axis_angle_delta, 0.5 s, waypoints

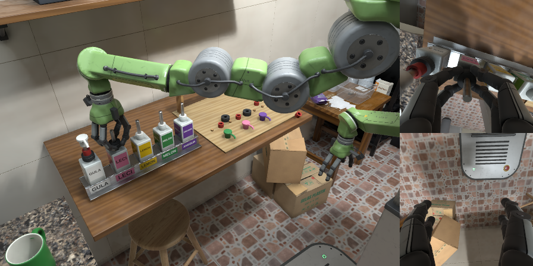R 251 -187 713, 0 0 -100, 0 100 0, 126, tips 18 -74 147, 18 74 147, -18 74 147, -18 -74 147. L 509 634 1049, 0 0 -100, 36 -93 0, 12, tips 20 14 145, 18 -14 145, -18 -15 145, -18 15 145. Base. Camera -244 773 1584, 70 -41 -58, -53 -85 -3

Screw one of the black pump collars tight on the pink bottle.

right position: 0.0 0.0 0.0
left position: 0.0 0.0 -0.1; rotation: -0.03 0.02 1.00 3.3; gripper: 2.0; thumb: -0.1 0.6 0.0; index: 0.0 -0.6 0.0; middle: 0.0 -0.5 0.0; ring: 0.0 0.5 0.0
base: 0.0 0.0 0.0
